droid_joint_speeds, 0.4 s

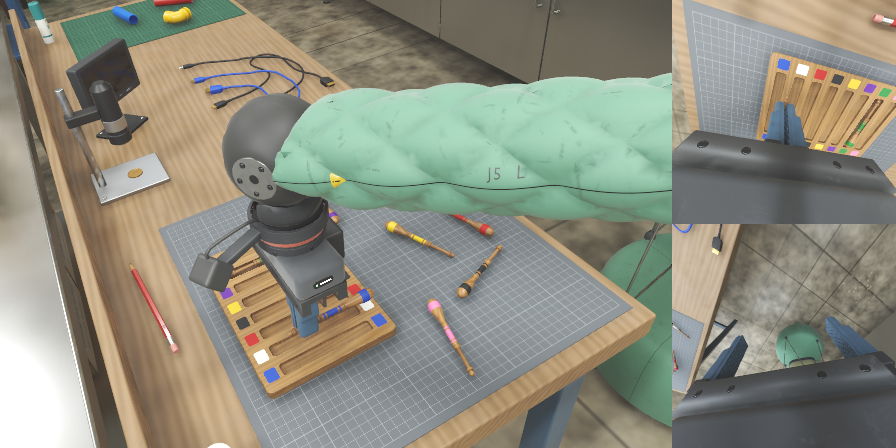R joints 90 23 -64 100 94 -115 77, 725 13 224, 0 0 -100, 0 -100 0, 110. L joints -37 109 28 87 104 -79 53, 720 744 53, 2 2 -100, 72 -69 0, 3. Torso joints 461. Camera 549 1073 501, 26 -71 -66, -96 -27 -9

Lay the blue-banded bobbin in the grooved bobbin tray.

[0.00, 0.00, 0.00, 0.00, 0.00, 0.00, 0.00, 0.00, -0.02, 0.00, -0.01, -0.07, 0.00, 0.02, -0.12, 1.00, -0.001]
